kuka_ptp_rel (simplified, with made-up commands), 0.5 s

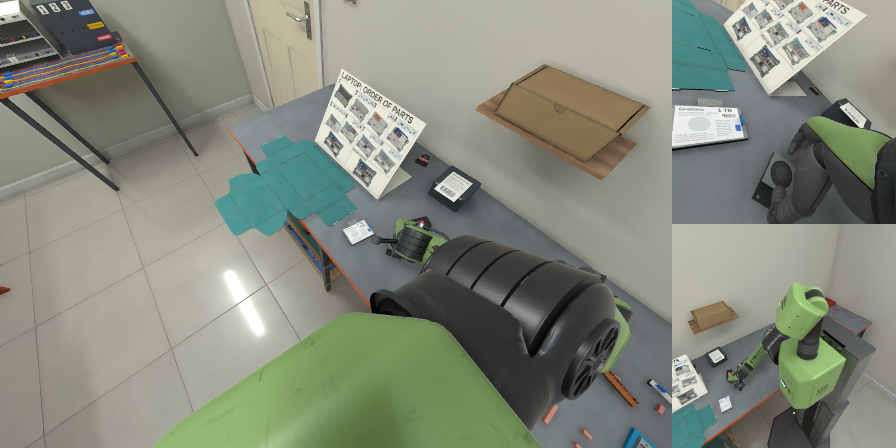R joints -37 46 129 -77 84, 283 -371 17, -2 2 -100, 64 -77 -3, 32, tips 16 15 109, 16 79 109, 6 44 74, -10 40 66. Torso joints 736. Base. Camera 107 -36 675, 44 -27 -86, -53 -85 0

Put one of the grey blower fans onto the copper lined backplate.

PTP_REL {A1 -0.54, A2 0.30, A3 0.21, A4 -0.14, A5 0.87}
GRIP(32.3)
